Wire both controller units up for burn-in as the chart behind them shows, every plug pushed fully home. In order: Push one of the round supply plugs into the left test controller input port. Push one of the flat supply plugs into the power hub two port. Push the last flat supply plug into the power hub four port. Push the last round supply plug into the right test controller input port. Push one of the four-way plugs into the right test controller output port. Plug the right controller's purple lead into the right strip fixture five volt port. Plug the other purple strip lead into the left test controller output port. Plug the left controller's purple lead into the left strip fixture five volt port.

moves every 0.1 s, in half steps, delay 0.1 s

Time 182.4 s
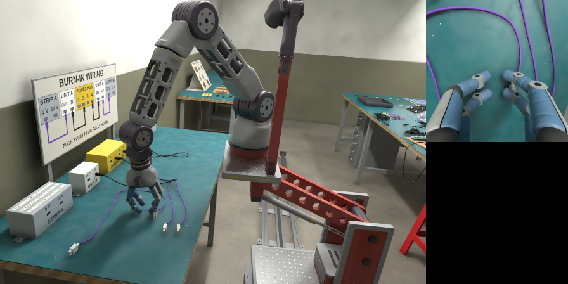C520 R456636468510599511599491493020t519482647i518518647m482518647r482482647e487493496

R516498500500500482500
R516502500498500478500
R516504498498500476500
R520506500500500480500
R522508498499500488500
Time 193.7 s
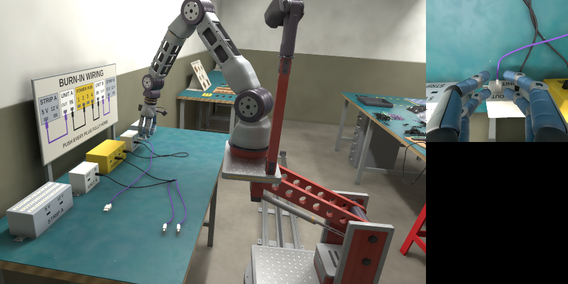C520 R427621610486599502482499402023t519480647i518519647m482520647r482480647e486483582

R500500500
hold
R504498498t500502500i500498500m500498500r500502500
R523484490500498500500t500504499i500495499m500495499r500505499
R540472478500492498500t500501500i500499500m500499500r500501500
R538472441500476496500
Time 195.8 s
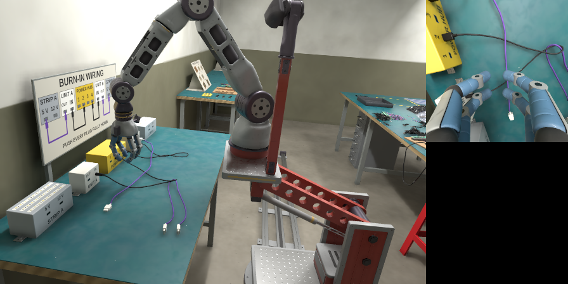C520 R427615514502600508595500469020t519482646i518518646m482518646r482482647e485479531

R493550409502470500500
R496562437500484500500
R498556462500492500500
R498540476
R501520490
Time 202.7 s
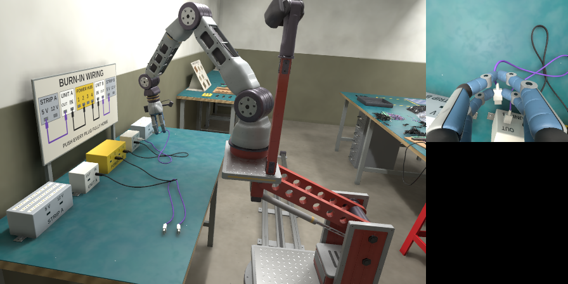C520 R443621620521598501511498401000t519496646i518506648m482515646r482487646e483489589

R505532607502530498500
R482536583502524498500
R458530554502516498500
R453520527
R463508512
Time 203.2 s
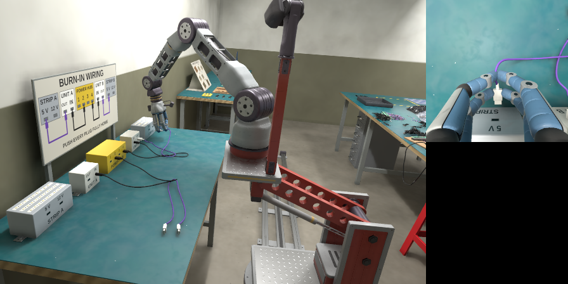C520 R440628648523597496484499401000t519496646i518506648m482515646r482487646e480503605

R480502504
R494500501
hold
hold
hold
R496498498501500508500
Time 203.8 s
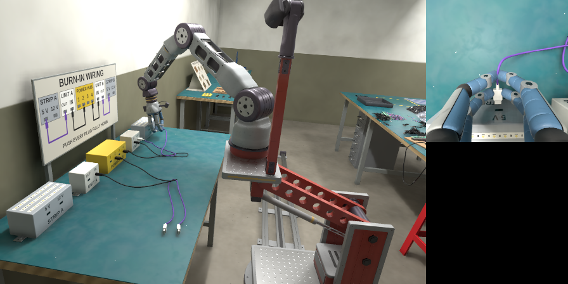C520 R435629650523597496484500401000t519496646i518506648m482515646r482487646e477507606

R494496497503500514500
hold
R498498500
hold
hold
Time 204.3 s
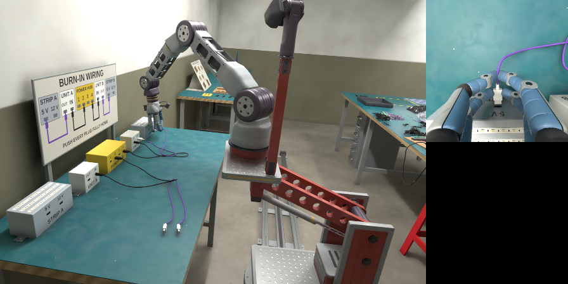C520 R434628649516599497484500401000t519496646i518506647m482515646r482487646e479504605

hold
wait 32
R498498500
R494498501500498502500
R492498503
R492500503
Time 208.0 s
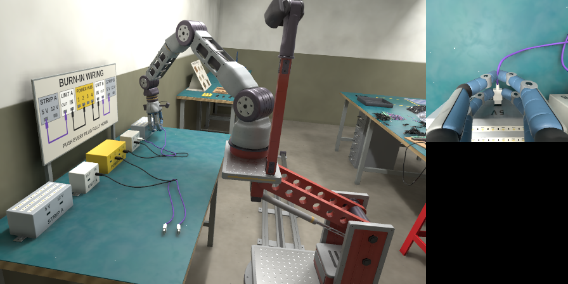C520 R433628649516599497485500401000t519496646i518506648m482515646r482487646e479504605

R492500501
R490500501
Rt500517491i500472484m500475488r500525488
Rt500520488i500468480m500470485r500529484
Rt500523486i500465476m500467481r500533481
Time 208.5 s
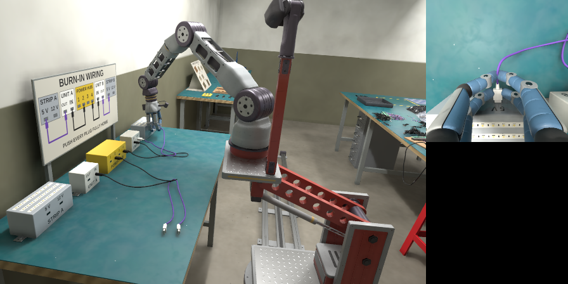C520 R432628650516599497485500401000t519496646i518506647m482515646r482487646e478505606

Rt500525484i500461472m500463478r500536477
Rt500527482i500458468m500460475r500539474
Rt500528480i500457466m500459473r500541472
R494500501502500502500
R492500501502500504500t499528481
R488498501501500506500
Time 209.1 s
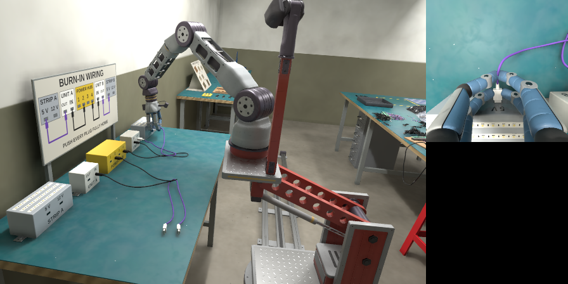C520 R432628650516599497485500401000t519497645i518506647m482515646r482487646e478505606

R486498503501500506500
R486500503501500506500
R484500502
R488500501502500504500
R490500501
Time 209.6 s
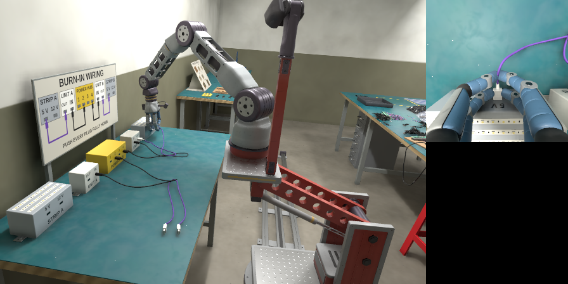C520 R430628650512599498485500401000t519497645i518507647m482515646r482487646e479505606

hold
hold
R498498500
R504498498
R504500498
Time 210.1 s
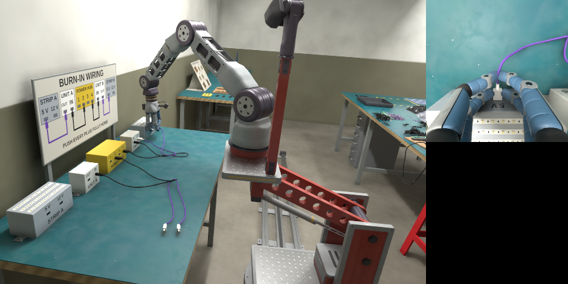C520 R431628650511599499485500401000t519497645i518507647m482514646r482487646e479504605

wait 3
R500500500t500524484i500460471m500462477r500537476
Rt500509493i500479486m500477489r500522489
Rt500490500i500503497m500497498r500501498
Rt500484501i500513499m500505500r500493500
R500500500t499483503i500516501m500505501r500493501
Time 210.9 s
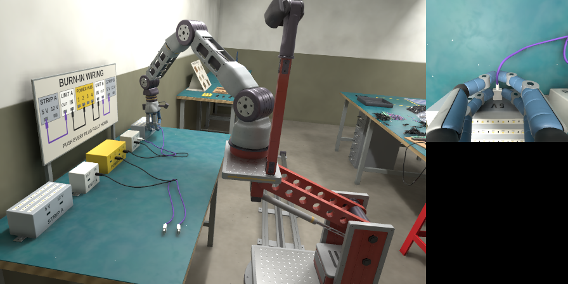C520 R431628650511599499485500401000t519492644i518506645m482515646r482485646e479504605

Rt500490502i500515502m500505501r500494501
R500498500t500498501i500505501m500502501r500497501
R500494500t500501500r500499500
R502488500i500498500r500501500
R504480498
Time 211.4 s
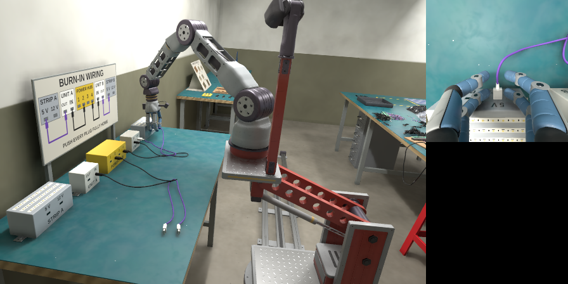C520 R431627650511599499485500401025t519480647i518521647m482520647r482479647e479503605

R510472497
R512468497
R514474499
R512482499
hold
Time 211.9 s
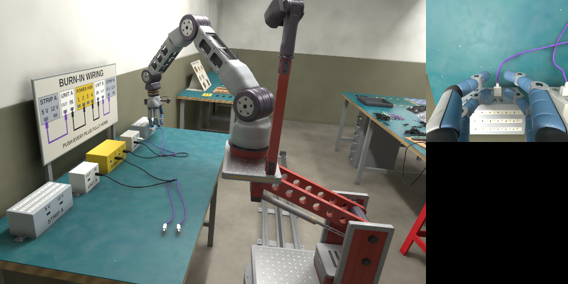C520 R433620650510599499485500401024t518480647i518520647m482520647r482480647e483498603

R502498498
hold
hold
R523484492t500502500i500498500m500498500r500502500
R547470476500496500500t500504498i500495498m500494498r500505498
R554470441500484500500t500502500i500499500m500498500r500501500
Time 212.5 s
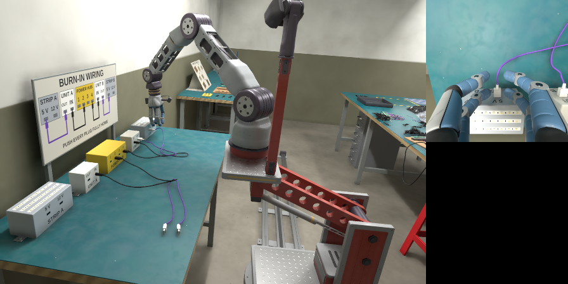C520 R434620649511599499485500401023t518480647i518520647m482520647r482480647e485496602

R546482406498474500500
R536490385500468500500i500501501r500499501
R528496378500464500500
R524500376498464498500
R522500378498464500500
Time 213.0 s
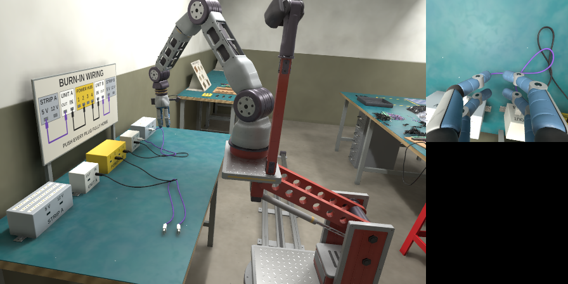C520 R447614624510599502509501400019t518482647i518518647m482518647r482482647e493481587

R522500380498464500500
R522498380500464500500
R522500378498466500500
R522500378498466500500
R520500377498464500500
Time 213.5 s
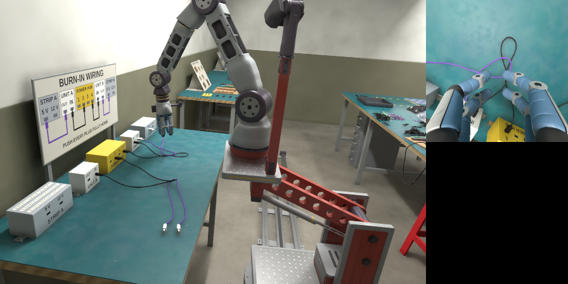C520 R453614591509599505541501409019t518483647i518518647m482518647r482482647e496472569

R520500377498464500500
R520500377498464500500
R520500377498466500500
R520500377498466500500
R518500377498464500500
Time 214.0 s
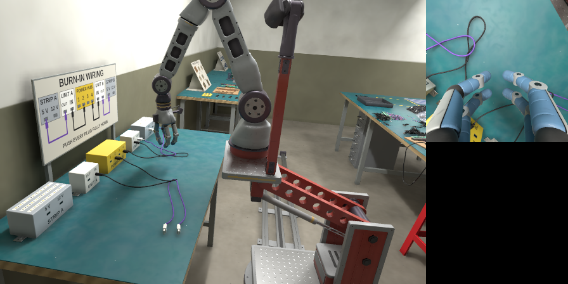C520 R459614558507599508569501428019t518483647i518518647m482518647r482482647e500468551

R518500377498464500500
R518500377498466500500
R516500375498466500500
R516500375498464500500
R516502375498464498500
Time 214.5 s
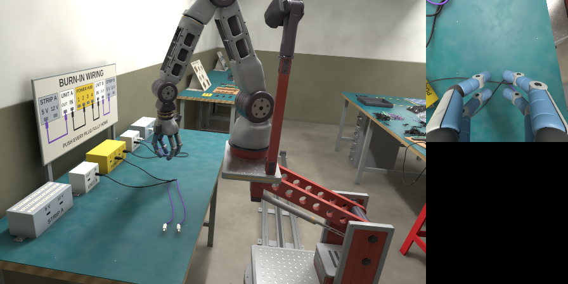C520 R464614525504599510589501454019t518483647i518518647m482518647r482482647e504468534

R517500373496464498500
R515500373496466500500
R517502373498466500500
R514518377498468500500
R515536387498472500500
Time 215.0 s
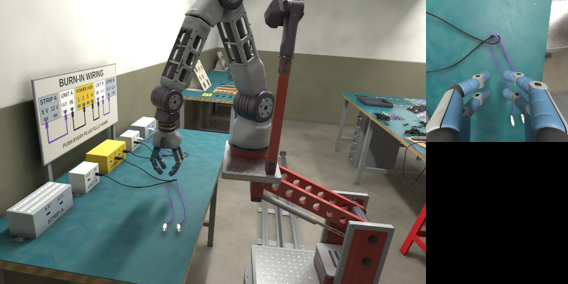C520 R469614491501599511599501486019t518483647i518518647m482518647r482482647e507471517

R513554413498482498500
R510564439498490498500
R506556462498494500500
R502538478
R501518490
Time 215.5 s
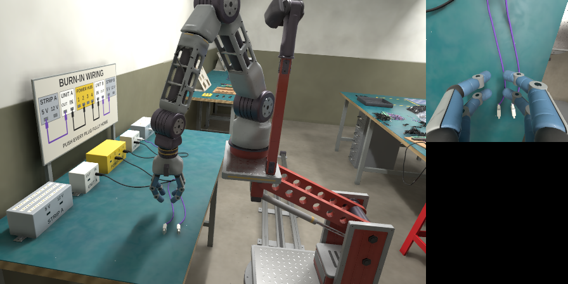C520 R473627470500599511600500502019t518483647i518518647m482518647r482482647e502482498

hold
hold
hold
R492504483500500498500
R481508464500500496500
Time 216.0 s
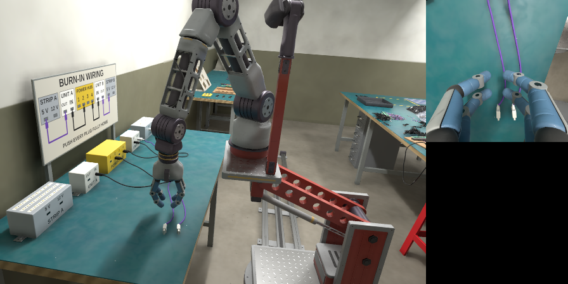C520 R473629468500600510600500502019t518483647i518518647m482518647r482482647e502483497

R477510451503500494500
R475510447503500494500
R473512447501500492500
R475512449501500492500
R480514460
